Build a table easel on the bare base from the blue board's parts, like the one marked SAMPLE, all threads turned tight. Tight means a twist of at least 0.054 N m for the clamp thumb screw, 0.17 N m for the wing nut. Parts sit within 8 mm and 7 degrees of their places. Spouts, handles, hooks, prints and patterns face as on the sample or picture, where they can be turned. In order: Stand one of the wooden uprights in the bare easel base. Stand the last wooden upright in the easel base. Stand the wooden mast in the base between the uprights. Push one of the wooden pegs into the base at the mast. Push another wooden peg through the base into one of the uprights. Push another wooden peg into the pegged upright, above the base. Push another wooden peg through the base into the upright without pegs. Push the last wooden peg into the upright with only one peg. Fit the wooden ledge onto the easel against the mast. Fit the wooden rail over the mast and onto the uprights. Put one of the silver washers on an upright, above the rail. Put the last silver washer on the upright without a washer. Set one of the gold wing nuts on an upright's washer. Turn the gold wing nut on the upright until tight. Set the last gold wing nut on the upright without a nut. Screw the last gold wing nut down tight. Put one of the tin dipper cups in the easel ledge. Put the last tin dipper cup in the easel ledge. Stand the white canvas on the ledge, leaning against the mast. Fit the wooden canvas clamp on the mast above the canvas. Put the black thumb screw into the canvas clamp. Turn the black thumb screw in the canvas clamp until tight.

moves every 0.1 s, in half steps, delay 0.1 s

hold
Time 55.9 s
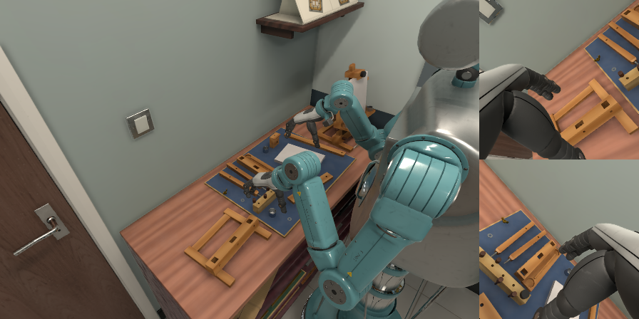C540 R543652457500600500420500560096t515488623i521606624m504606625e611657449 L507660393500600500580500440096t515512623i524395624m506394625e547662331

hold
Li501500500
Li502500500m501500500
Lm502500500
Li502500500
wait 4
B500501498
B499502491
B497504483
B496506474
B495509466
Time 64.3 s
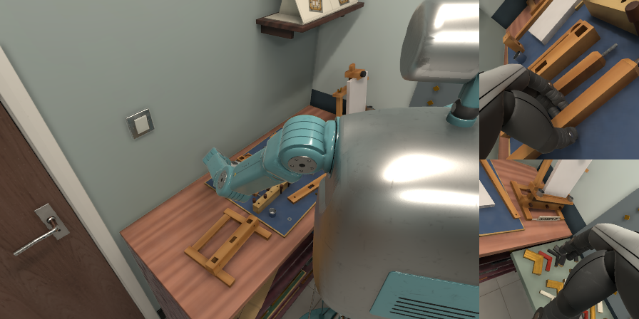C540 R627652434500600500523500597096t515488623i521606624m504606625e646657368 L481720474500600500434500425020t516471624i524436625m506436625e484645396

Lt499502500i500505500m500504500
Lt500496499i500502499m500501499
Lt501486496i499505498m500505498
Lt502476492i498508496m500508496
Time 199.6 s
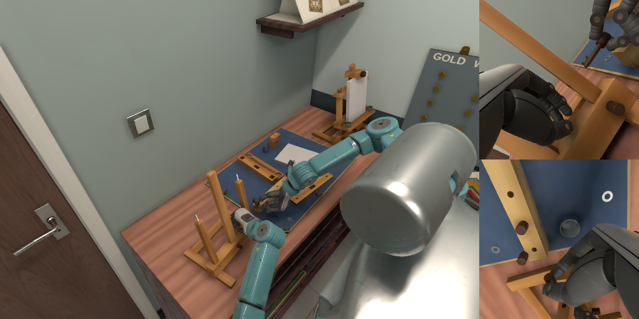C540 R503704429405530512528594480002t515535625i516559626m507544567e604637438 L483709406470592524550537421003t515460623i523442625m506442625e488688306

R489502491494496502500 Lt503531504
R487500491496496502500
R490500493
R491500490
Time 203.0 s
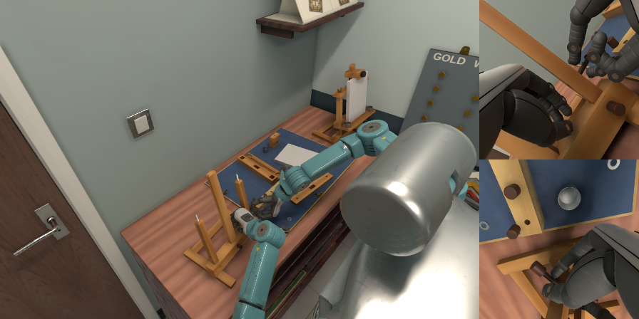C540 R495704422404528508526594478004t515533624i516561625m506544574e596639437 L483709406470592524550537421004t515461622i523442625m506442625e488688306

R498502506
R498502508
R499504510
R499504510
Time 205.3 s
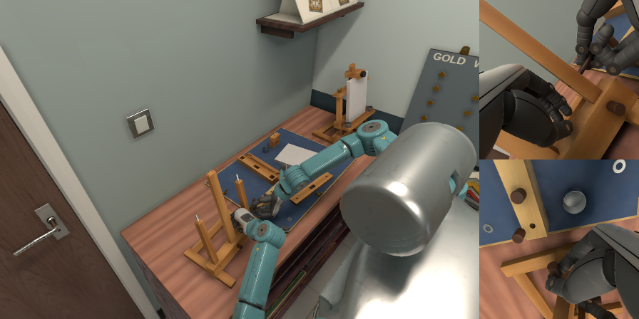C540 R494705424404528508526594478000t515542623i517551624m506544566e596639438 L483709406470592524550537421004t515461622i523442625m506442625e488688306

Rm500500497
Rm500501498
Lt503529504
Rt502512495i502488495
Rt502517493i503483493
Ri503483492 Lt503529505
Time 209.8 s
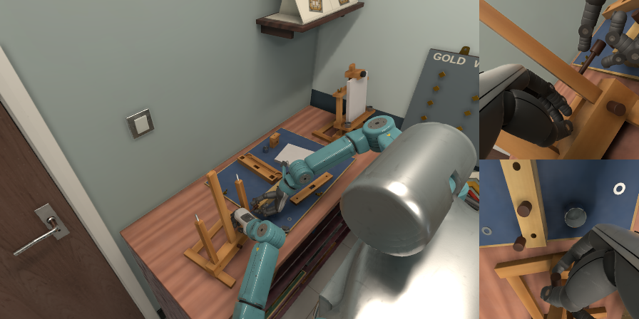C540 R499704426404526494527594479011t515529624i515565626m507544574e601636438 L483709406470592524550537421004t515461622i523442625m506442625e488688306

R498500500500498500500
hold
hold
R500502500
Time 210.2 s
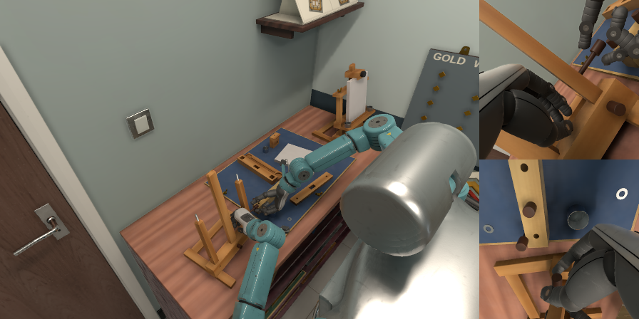C540 R499704426404526491528594480011t515529624i515565626m507544574e601635438 L483709406470592524550537421004t515461622i523442625m506442625e488688306

hold
R500502500
R500502498
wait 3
R502500504504498502500
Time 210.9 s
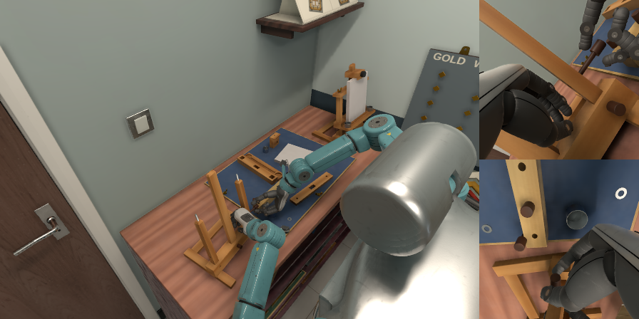C540 R499705426404526491528594480011t515529624i515565626m507544574e601635438 L483709406470592524550537421004t515461622i523442625m506442625e488688306

R504500506512496501500
R508498508522492503500
R513498511530490502500 Lt503530504
R515498513534488504500
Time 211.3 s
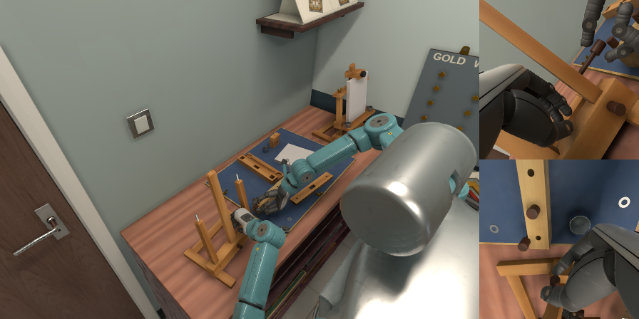C540 R501704427404526490527596492011t515529624i515565626m507544574e602634438 L483709406470592524550537421004t515461622i523442625m506442625e488688306

R515496513534488506500
R513494511532488504500
R511492509528490502500
R502486502518494501500
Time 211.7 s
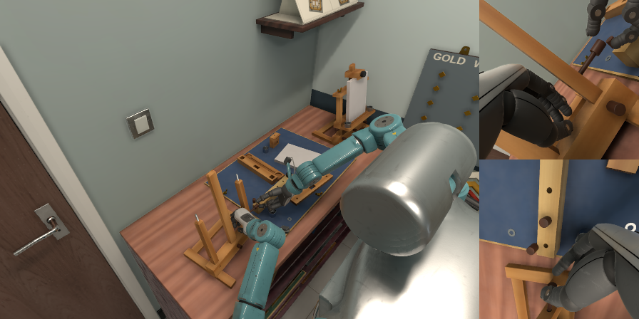C540 R504703429404526488524595518011t515529624i515565626m507544574e606635438 L483709406470592524550537421004t515461622i523442625m506442625e488688306

R496482496
R494482494
R496490496
hold
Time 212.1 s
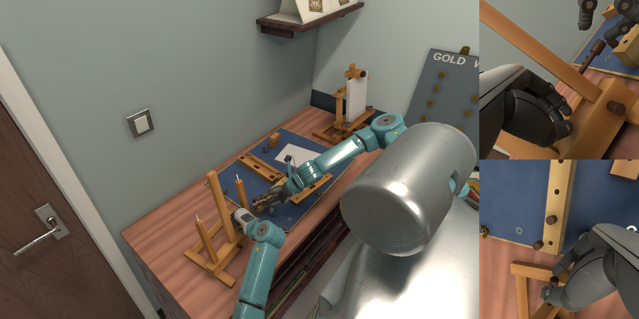C540 R504700428404526488523594523011t515529624i515565626m507544574e607634438 L483709406470592524550537421004t515461622i523442625m506442625e488688306

R498498500 Lt502529504
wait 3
Lt503529505
hold
R498500502 Lt503528505
hold
hold
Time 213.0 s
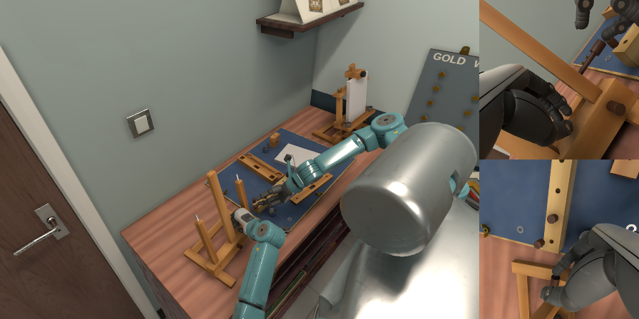C540 R503699428404526488523594523011t515529624i515565626m507544574e607634438 L483709406470592524550537421003t515460623i523442625m506442625e488688306

hold
R496502498 Lt503529504
R494504496
R494504494 Lt502529504
R492502494 Lt502530504
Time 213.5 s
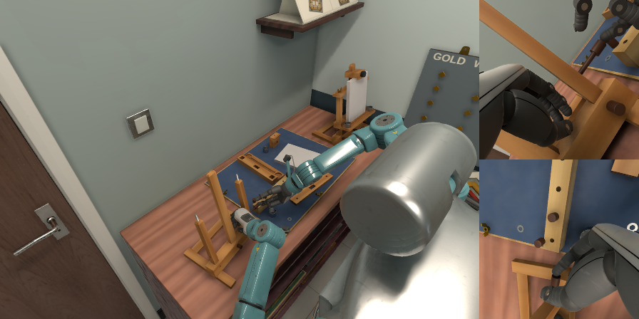C540 R503699428404526488523594523011t515529624i515565626m507544574e606634438 L483709406470592524550537421003t515460622i523442625m506442625e488688306

R490504495
R488504495
R488504495
R486504493
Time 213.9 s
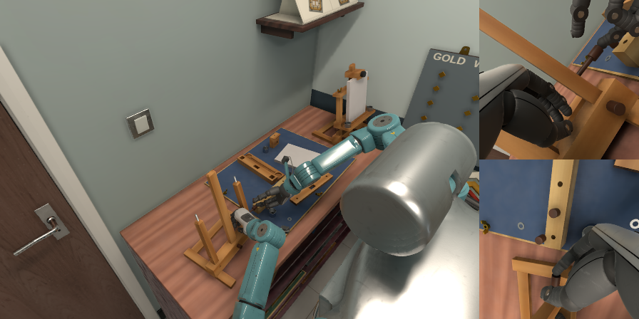C540 R501700427404527488523594523011t515529624i515566626m507544574e604634438 L483709406470592524550537421004t515461622i523442625m506442625e488688306

R485504489i500499499
R485502487 Lt503529504
Ri500498499
hold
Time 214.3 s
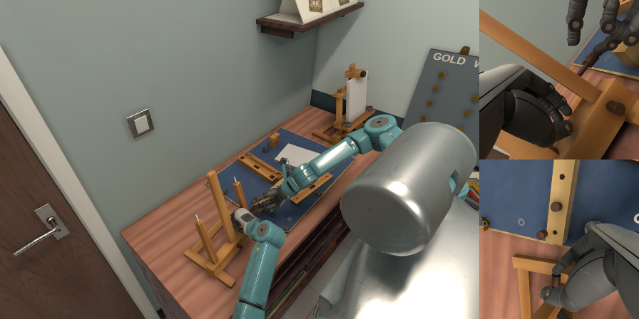C540 R499700426404527488524594524011t515529624i516566625m507544574e602635438 L483709406470592524550537421004t515461622i523442625m506442625e488688306

Lt503528505
hold
hold
Ri499498500
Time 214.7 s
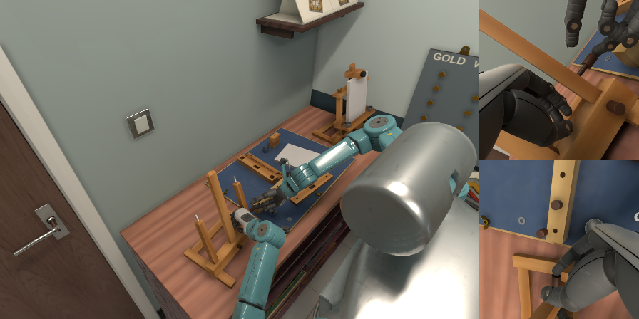C540 R499700425404527488523594524011t515529624i515565625m507544574e601635438 L483709406470592524550537421003t515460623i523442625m506442625e488688306

hold
R496500496
hold
R494500492
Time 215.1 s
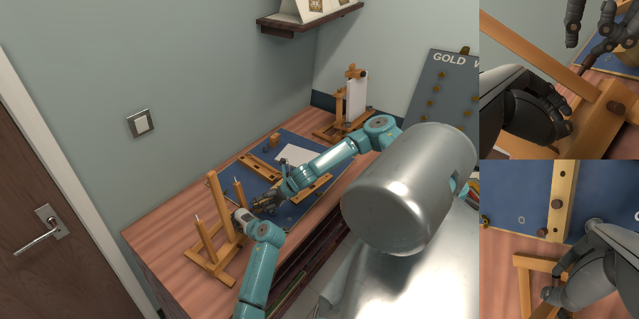C540 R498700425404527488523594524010t515529624i515564625m507544574e601636438 L483709406470592524550537421003t515460623i523442625m506442625e488688306

R489502489 Lt503529504
R487500485i500499500 Lt503530504
R487500485
R487500485
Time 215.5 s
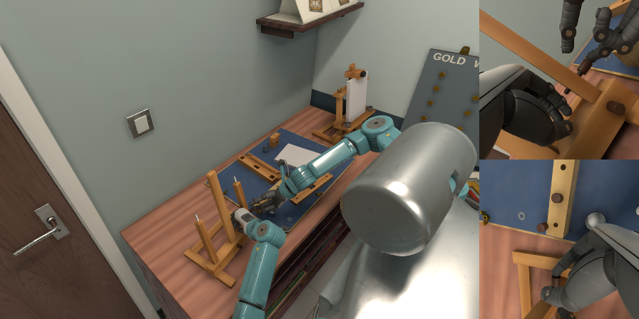C540 R497700423404527488523594524010t515529624i515564625m507544574e600636438 L483709406470592524550537421003t515460623i523442625m506442625e488688306

R489502489i499500500
R494502492 Lt503531504
hold
R494502492
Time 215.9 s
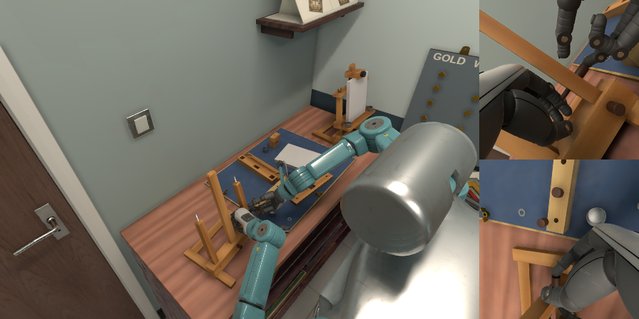C540 R496700422404527488524594524010t515529624i515564625m507544574e598637438 L483709406470592524550537421004t514461623i523442625m506442625e488688306

hold
hold
R512498507i500501500 L502526494
R527492520i499502501 L502522496t504531504
R528478524i500501500 L500516500
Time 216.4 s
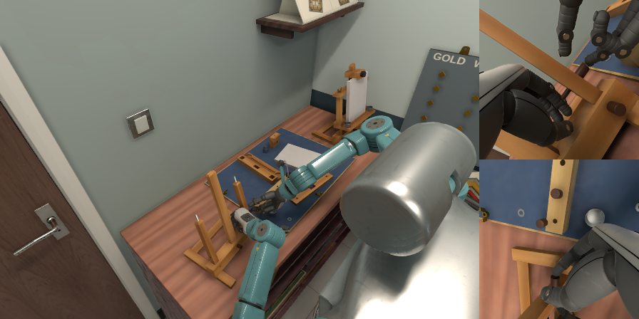C540 R498700423404527488523594524010t515529624i515564625m507544574e599636438 L483709406470592524550537421004t515461623i523442625m506442625e488688307

R515466513 L498510504
R504474504 L496502506t503529503
L496496506
L498492502t502521501
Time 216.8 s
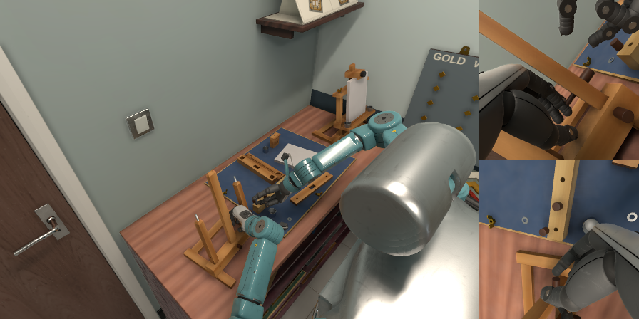C540 R501695425404526488523594523011t515529624i515565625m507544574e604632439 L482707408470593523550536421015t516472626i523442625m506442625e487687308

L500486496t501514501
L511476483t501507501
L522464473t500498500
R500500500 L536460466t499482499
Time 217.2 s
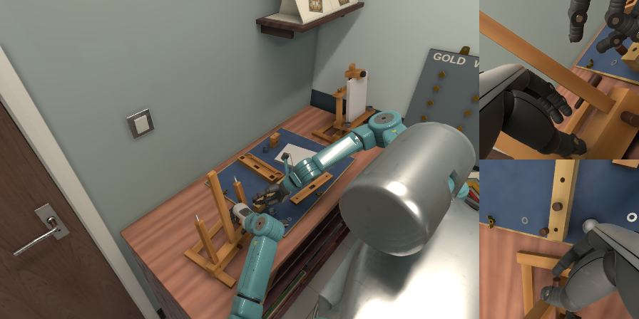C540 R501695425404526488523594523011t515529624i515565625m507544574e605632439 L483703406470593522550535421031t517488627i523442625m506442625e487687309

L544462465t498479498e506506498
L539472474t498482498e504504502
L523482485
L512492493
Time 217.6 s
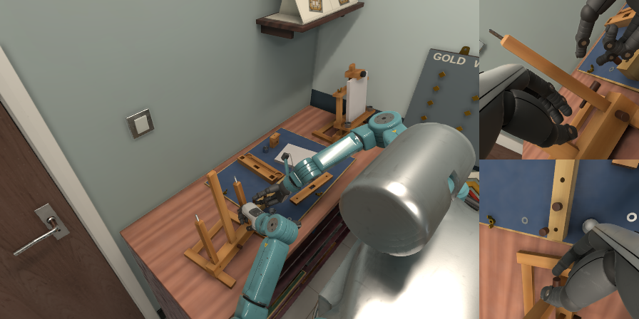C540 R501695425404526488523594523011t515529624i515565625m507544574e605632439 L491696400470593522550535421010t515467625i523442625m506442625e488688308

hold
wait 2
Rt500499501i500502501m500499501
Rt500490502i500512502m499500510
Rt500476502i503526502m498513534
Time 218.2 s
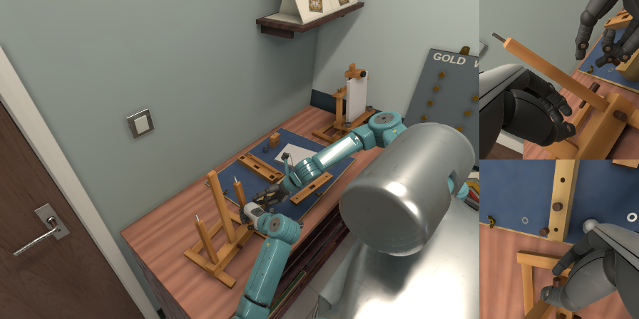C540 R501694425404526488523594523012t515528625i515566626m507544575e605632439 L492695399470593522550535421008t515465625i523442625m506442625e488688309

Rt500465499i507535499m498538547
Rt500468497i505527498m498557540
Rt500479496i506517496m502551519
Rm502528503
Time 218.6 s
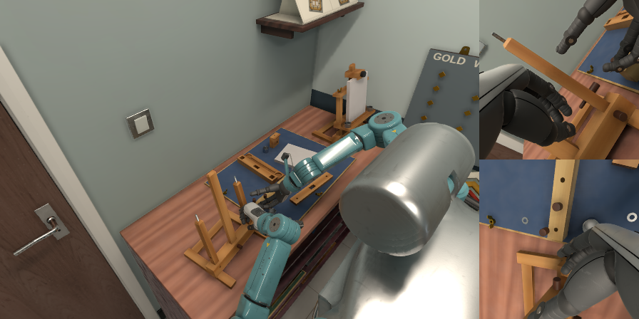C540 R501695425404526488523594523085t515494625i521601626m504585625e605632439 L492695399470593522550535421008t515465625i523442625m506442625e488688309

Rm502513499
hold
hold
R502500500496504500500 L503494484500496504500t500503499i500496500m500496500
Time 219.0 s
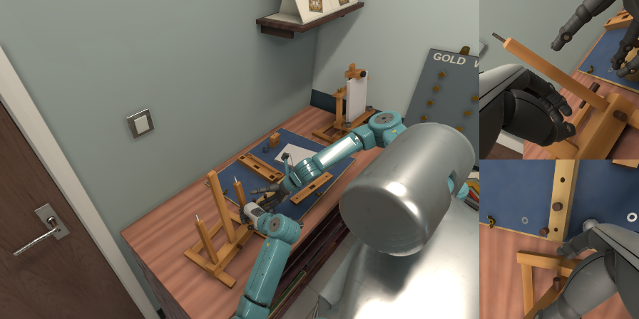C540 R501695425404526488523594523096t515488623i523602626m506606625e605632439 L492695399470593522550535421008t515465625i523442625m506442625e488688309

R502498502492510500500 L508490469498494506500t500508499i500491500m500491500
R504496502486516501500 L512488463498494506500t500508500
R506496500480524501500 L510488465498494506500
R506496500478528501500 L507492478
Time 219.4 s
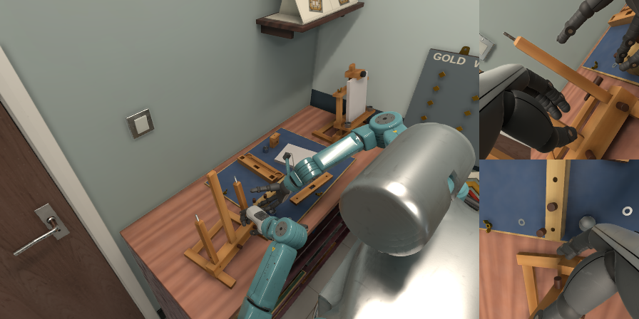C540 R501694426403525494524596514096t515488623i523602626m506606625e605633439 L493693393466592521551536422022t515472624i523434625m506434625e489689307

R506494502476528501500 L502496492498498502500
R506494502476530501500
R506494502476530501500
R506494502476530501500
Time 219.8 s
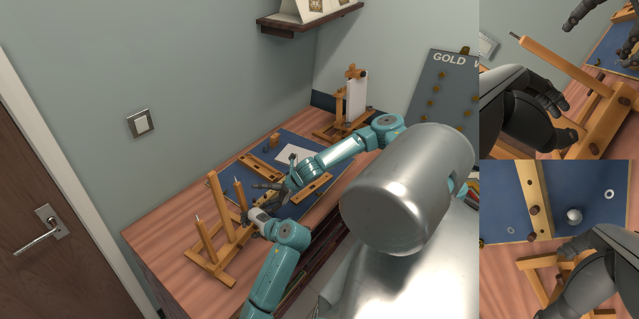C540 R503693426404525511524597492096t515488623i523602626m506606625e607635438 L494692391464591519552536423025t515473625i523433625m506433625e489689307

R506494502476530501500
R506494500474530502500
R506494500476528501500
R506494502476528501500
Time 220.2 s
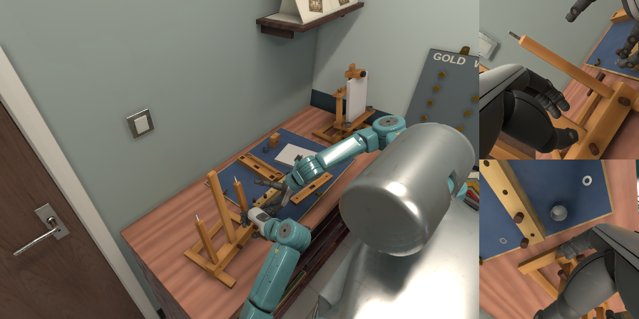C540 R504691427408527527518593469096t515488623i523602626m506606625e608636438 L494692391464591519552536423025t515473625i523433625m506433625e489689307

R504492502476530501500
R504492502476530501500
R504492500476528501500
R506494502476528501500
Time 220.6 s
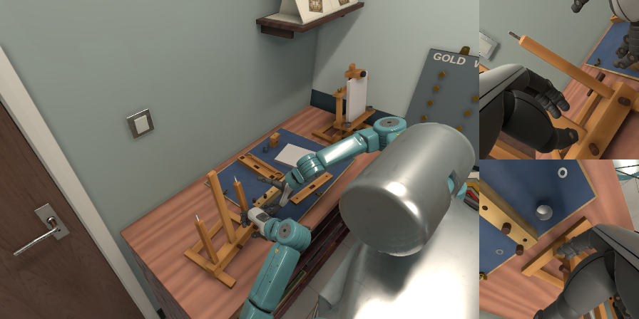C540 R505690428415532541508586451096t515488623i523602626m506606625e608637438 L494692391464591519552536423025t515473625i523433625m506433625e489689307

R506494502476530501500e500496500
R504492502474530502500
R502490502476530501500
R504492504476530501500 L500502500
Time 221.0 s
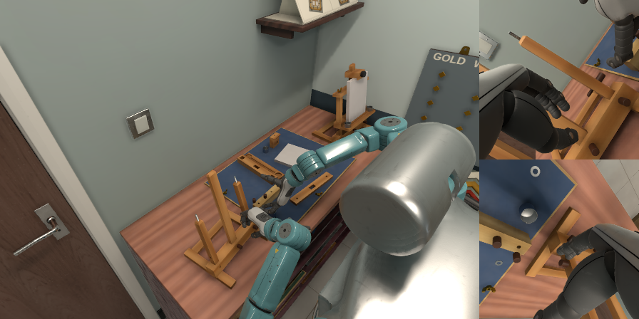C540 R507689429425540552495576435096t515488623i523602626m506606625e608636438 L494692391464591519552536423025t515473625i523433625m506433625e489689307

R504492504476528501500
R504492504476528501500
R504492504476530501500
R504492504476530501500
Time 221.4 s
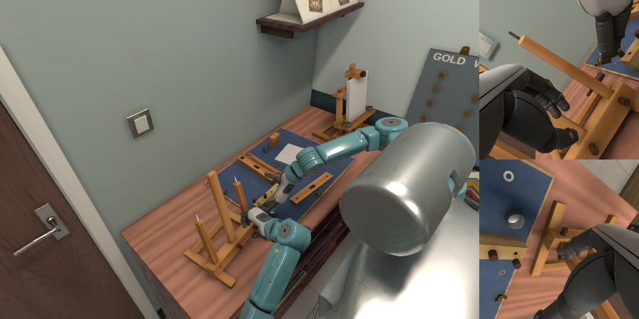C540 R508687430437549560479563426096t515488623i523602626m506606625e609637438 L494692391464591519552536423025t515473625i523433625m506433625e489689307

R504492504476530501500
R504492504476528501500
R504492506474528502500
R504492506474530500500
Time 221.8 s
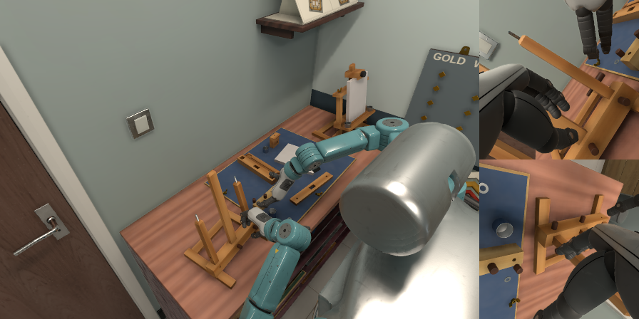C540 R510686431449560562462549422096t515488623i523602626m506606625e609637438 L494692391464591519552536423025t515473625i523433625m506433625e489689307

R504492506476530499500
R502492506476530501500
R504492506476530501500
R504492506476528501500
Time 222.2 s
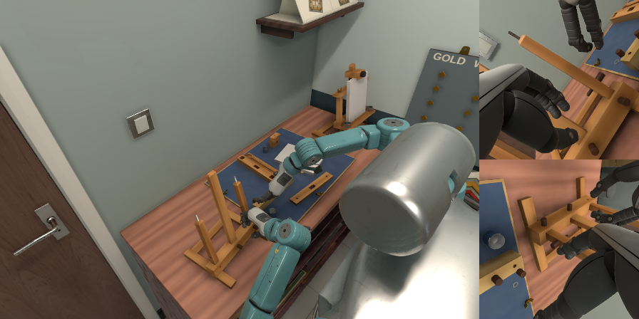C540 R511685432463571560444534425096t515488623i523602626m506606625e609637438 L494692391464591519552536423025t515473625i523433625m506433625e489689307

R504492506476528501500
R504492506476530501500
R506492506476530501500
R506492504476530501500
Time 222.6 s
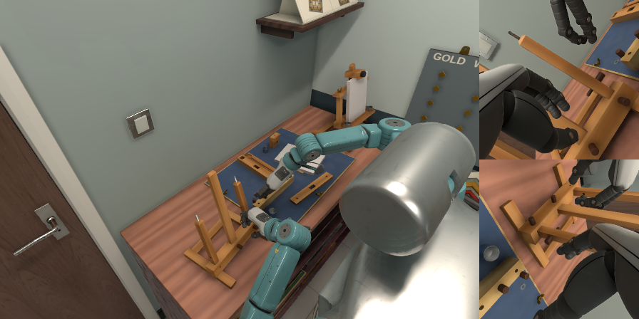C540 R513683433474581553428521434096t515488623i523602626m506606625e610637438 L494692391464591519552536423025t515473625i523433625m506433625e489689307

R506492502476530501500e508490502
R506492500476530501500e508490502
R508492500476528499500e508498500
R510494497476528499500e506504498
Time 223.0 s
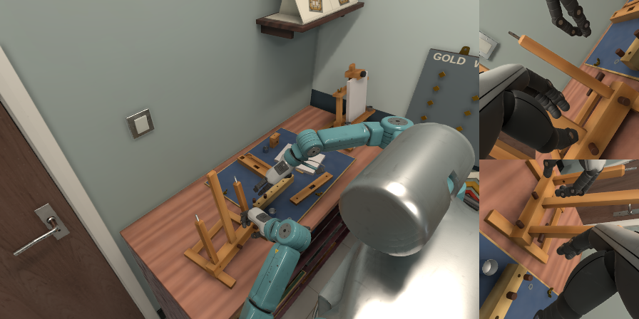C540 R514682433484589543415510448096t515488623i523602626m506606625e611636438 L494692391464591519552536423025t515473625i523433625m506433625e489689307

R510496497476530501500e512498499
R510494497476530501500e512498499
R510494497478528499500
R508496498486516499500
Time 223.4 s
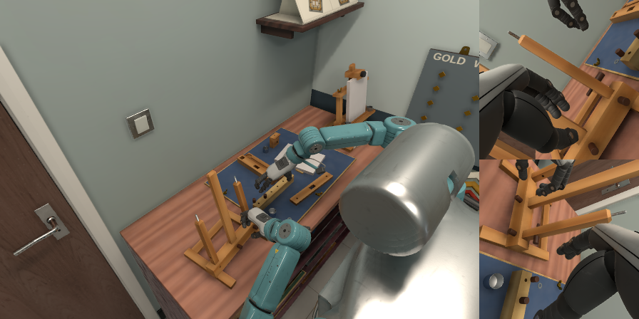C540 R517681432491595529406501467096t515488623i523602626m506606625e613636438 L494692391464591519552536423025t515473625i523433625m506433625e489689307

R504500500496506500500
R500500500
R498500500500500500500
hold
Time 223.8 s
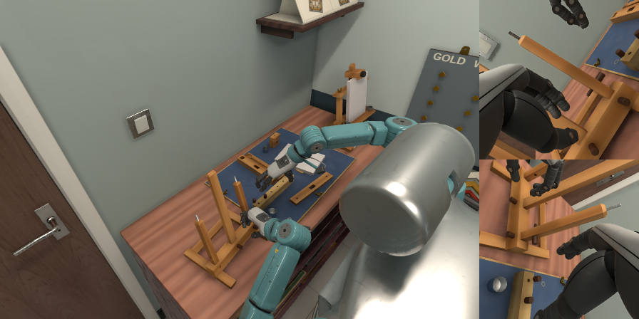C540 R518681431493596525404500472096t515488623i523602626m506606625e614636437 L494692391464591519552536423025t515473625i523433625m506433625e489689307

R500500500
hold
hold
hold
R502500500
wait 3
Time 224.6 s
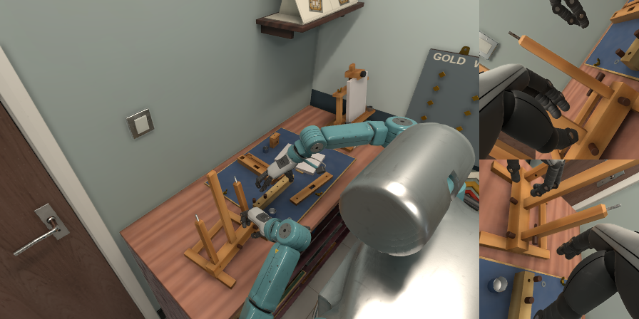C540 R518681431493597525404500472096t515488623i523602626m506606625e614636437 L494692391464591519552536423025t515473625i523433625m506433625e489689307

R504498498490512501500
R508496498480524501500
R510494499476530501500
R508496500476530499500
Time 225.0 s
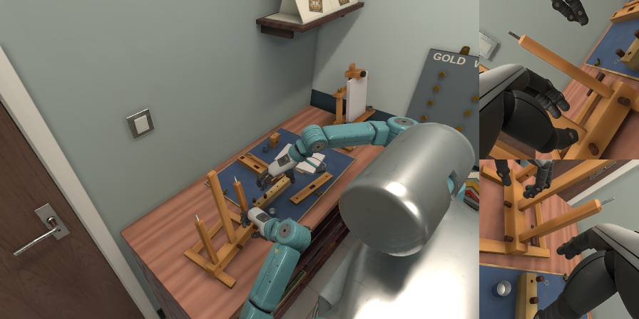C540 R519680431495598517401498483096t515488623i523602626m506606625e616636437 L494692391464591519552536423025t515473625i523433625m506433625e489689307

R504498500476530499500
R502500502476530501500
R502502504476530501500
R502504506478530501500
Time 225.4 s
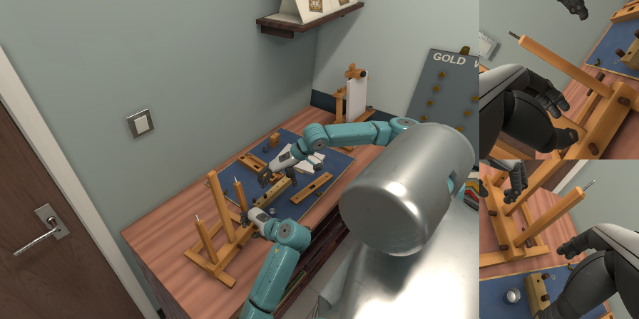C540 R520680430496600500400496506096t515488623i523602626m506606625e617637437 L494692391464591519552536423025t515473625i523433625m506433625e489689307

R498504506478530501500
R498504506478532501500
R498504506476532501500
R498504506476530501500
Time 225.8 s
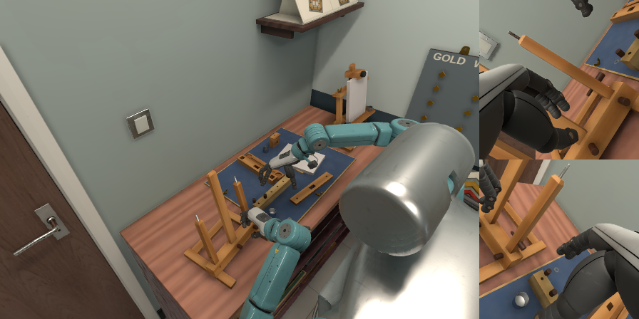C540 R520681431494599485404498529096t515488623i523602626m506606625e618638436 L494692391464591519552536423025t515473625i523433625m506433625e489689307

R498504506478530501500
R498504506478530501500
R498506506478530501500
R498506506478530501500
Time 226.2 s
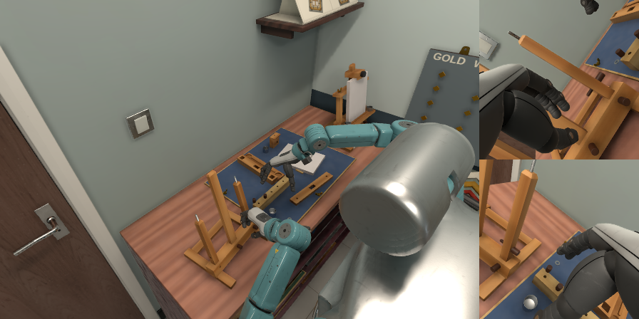C540 R519681431488595470413504549096t515488623i523602626m506606625e619639436 L494692391464591519552536423025t515473625i523433625m506433625e489689307

R498506506478530501500e506496500
R500506504478532501500
R500504504478532501500
R500506504476530501500
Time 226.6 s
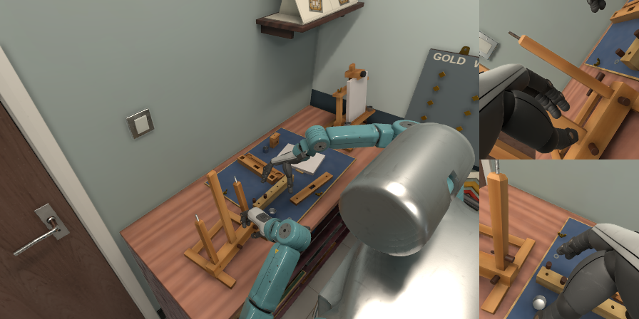C540 R519682432478589459427513567096t515488623i523602626m506606625e620639436 L494692391464591519552536423025t515473625i523433625m506433625e489689307

R498506506476530501500
R498506504478530501500
R500506504478530501500
R500506502478530501500
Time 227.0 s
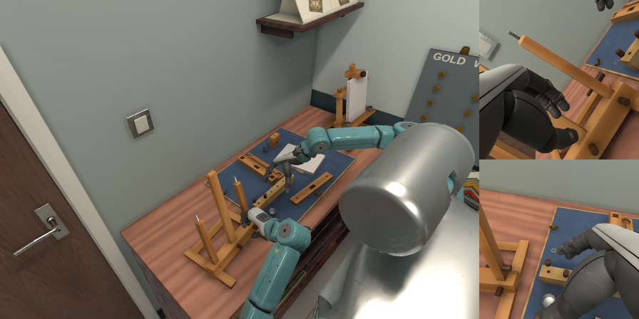C540 R518683433467580450443525578096t515488623i523602626m506606625e621640435 L494692391464591519552536423025t515473625i523433625m506433625e489689307

R500506504476530501500
R500506504476530501500
R500506504478532501500
R500506502478532499500
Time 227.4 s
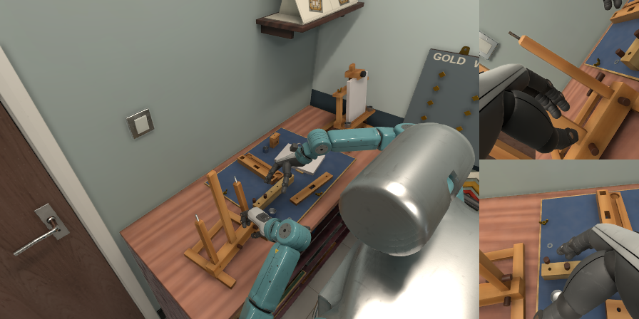C540 R517684433454571446461538584096t515488623i523602626m506606625e623641435 L494692391464591519552536423025t515473625i523433625m506433625e489689307

R500506502478530501500
R498506502478530501500
R500506502478530501500
R500506502476530501500
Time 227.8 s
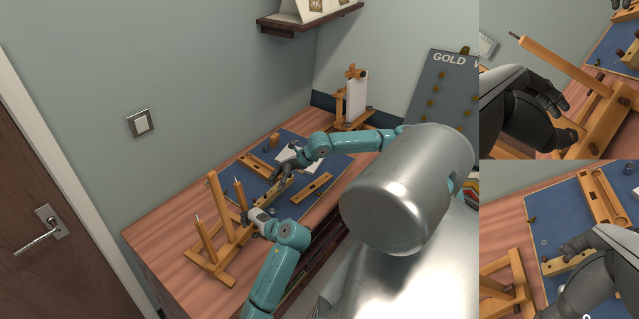C540 R517685434442562447480552583096t515488623i523602626m506606625e623642434 L494692391464591519552536423025t515473625i523433625m506433625e489689307

R500506502476530501500
R500506502478532501500
R498506500478532501500
R498506500478530501500
